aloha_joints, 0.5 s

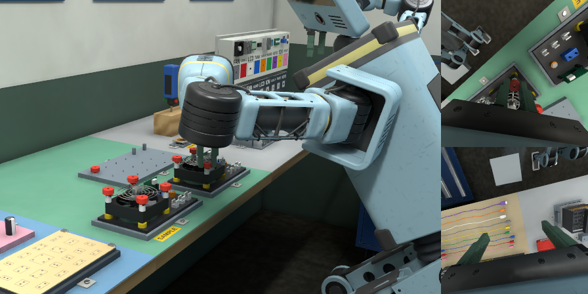R joints 45 126 3 102 128 -96 12, 376 -480 273, 0 0 -100, 0 100 0, 110. L joints 137 67 -93 134 -80 93 -165, 381 277 80, 0 0 -100, 79 61 0, 20. Torso joints 296. Base. Camera -185 1335 470, 43 -86 -28, -89 -46 4
[2.397, 1.176, -1.617, 2.342, -1.390, 1.630, -2.885, 0.18, 0.785, 2.199, 0.060, 1.787, 2.236, -1.677, 0.210, 1.00, 0.296, 0.000, 0.000, 0.000]

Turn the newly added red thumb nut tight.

[2.445, 1.175, -1.654, 2.341, -1.374, 1.620, -2.118, 0.29, 0.790, 2.203, 0.064, 1.781, 2.241, -1.684, 0.207, 1.00, 0.292, 0.000, 0.000, 0.000]
